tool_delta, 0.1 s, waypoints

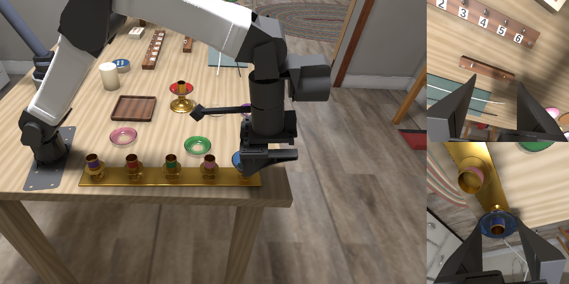R 88 417 401, 19 98 -3, 13 0 99, 64. L -111 357 1095, -3 100 0, -18 -1 98, 75. Camera 471, 3 68 74, 100 -4 0

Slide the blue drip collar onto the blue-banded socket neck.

R501500503500500500496 L500500500
